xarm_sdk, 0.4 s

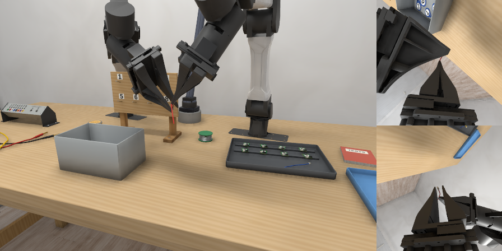R 439 172 1008, 17 82 -55, -73 48 49, 14. L 461 193 1026, 42 -42 -80, -27 79 -56, 0. Camera 876 430 1117, -86 -43 -29, -44 90 -1
right.set_servo_cartesian([438.6, 172.1, 1007.7, 138.2, 43.0, -154.6])
right.set_gripper_position(164)
left.set_servo_cartesian([460.9, 192.6, 1025.8, -145.2, 12.4, -152.5])
left.set_gripper_position(0)

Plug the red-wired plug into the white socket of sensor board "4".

right.set_servo_cartesian([438.2, 172.2, 1007.4, 137.9, 42.5, -155.2])
right.set_gripper_position(163)
left.set_servo_cartesian([458.2, 190.8, 1026.6, -144.7, 14.5, -157.3])
